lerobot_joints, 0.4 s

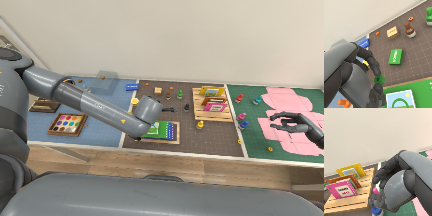R joints -34 47 35 105 116 -55 -3, 405 -474 160, 29 79 -54, 95 -29 9, 21, tips 17 28 124, 25 66 125, 6 66 124, -13 40 67. L joints 79 56 -105 139 33 -89 130, 429 78 132, -1 0 -100, -94 -33 1, 5, tips 17 -30 107, 25 -59 109, 6 -44 66, -13 -42 58. Torso joints 698. Base. Head 4 56. Camera 121 5 641, 56 4 -83, 7 -100 0
{"right_j1.pos": -34.0, "right_j2.pos": 46.5, "right_j3.pos": 34.6, "right_j4.pos": 105.4, "right_j5.pos": 116.1, "right_j6.pos": -55.1, "right_j7.pos": -2.8, "right_grip.pos": 22, "right_thumb_x.pos": 16.6, "right_thumb_y.pos": 28.4, "right_thumb_z.pos": 123.9, "right_index_x.pos": 25.2, "right_index_y.pos": 65.6, "right_index_z.pos": 124.5, "right_middle_x.pos": 5.6, "right_middle_y.pos": 65.8, "right_middle_z.pos": 124.4, "right_ring_x.pos": -13.1, "right_ring_y.pos": 39.9, "right_ring_z.pos": 66.6, "left_j1.pos": 78.7, "left_j2.pos": 56.0, "left_j3.pos": -105.3, "left_j4.pos": 139.3, "left_j5.pos": 33.3, "left_j6.pos": -88.6, "left_j7.pos": 130.2, "left_grip.pos": 5, "left_thumb_x.pos": 16.9, "left_thumb_y.pos": -29.9, "left_thumb_z.pos": 107.3, "left_index_x.pos": 25.0, "left_index_y.pos": -59.0, "left_index_z.pos": 108.6, "left_middle_x.pos": 5.6, "left_middle_y.pos": -43.9, "left_middle_z.pos": 65.7, "left_ring_x.pos": -13.4, "left_ring_y.pos": -41.9, "left_ring_z.pos": 57.9, "t1.pos": 698.0, "forward.pos": 0.0, "left.pos": 0.0, "turn_left.pos": 0.0, "pan.pos": 3.9, "tilt.pos": 56.0}

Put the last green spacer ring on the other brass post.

{"right_j1.pos": -34.1, "right_j2.pos": 46.6, "right_j3.pos": 34.5, "right_j4.pos": 105.7, "right_j5.pos": 116.0, "right_j6.pos": -54.9, "right_j7.pos": -2.6, "right_grip.pos": 21, "right_thumb_x.pos": 16.7, "right_thumb_y.pos": 28.5, "right_thumb_z.pos": 123.9, "right_index_x.pos": 25.3, "right_index_y.pos": 65.5, "right_index_z.pos": 124.5, "right_middle_x.pos": 5.6, "right_middle_y.pos": 65.2, "right_middle_z.pos": 124.4, "right_ring_x.pos": -13.3, "right_ring_y.pos": 39.9, "right_ring_z.pos": 66.7, "left_j1.pos": 78.7, "left_j2.pos": 56.4, "left_j3.pos": -105.4, "left_j4.pos": 139.3, "left_j5.pos": 33.1, "left_j6.pos": -88.3, "left_j7.pos": 130.1, "left_grip.pos": 0, "left_thumb_x.pos": 18.1, "left_thumb_y.pos": -32.1, "left_thumb_z.pos": 105.7, "left_index_x.pos": 25.1, "left_index_y.pos": -55.6, "left_index_z.pos": 107.0, "left_middle_x.pos": 5.6, "left_middle_y.pos": -44.0, "left_middle_z.pos": 65.6, "left_ring_x.pos": -13.2, "left_ring_y.pos": -41.2, "left_ring_z.pos": 58.6, "t1.pos": 698.0, "forward.pos": 0.0, "left.pos": 0.0, "turn_left.pos": 3.0, "pan.pos": 3.9, "tilt.pos": 55.9}
